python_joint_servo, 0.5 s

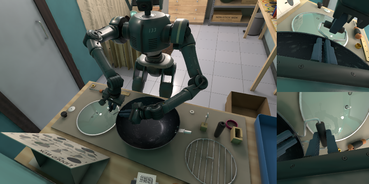R joints 105 -2 -125 64 -69 82 -123, 529 -48 111, 1 -32 -95, 1 -95 32, 17. L joints 49 30 -56 75 -60 52 -70, 546 21 97, 11 -94 -32, -99 -14 7, 7. Torso joints 350. Base. Camera 951 367 748, -63 -35 -69, -39 91 -10
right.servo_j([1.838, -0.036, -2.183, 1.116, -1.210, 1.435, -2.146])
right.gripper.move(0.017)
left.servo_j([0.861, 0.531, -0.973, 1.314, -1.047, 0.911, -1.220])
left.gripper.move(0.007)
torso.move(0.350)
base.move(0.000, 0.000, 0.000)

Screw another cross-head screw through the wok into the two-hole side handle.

right.servo_j([1.834, -0.044, -2.181, 1.105, -1.206, 1.439, -2.149])
right.gripper.move(0.000)
left.servo_j([0.894, 0.432, -0.888, 1.190, -1.165, 1.158, -2.258])
left.gripper.move(0.005)
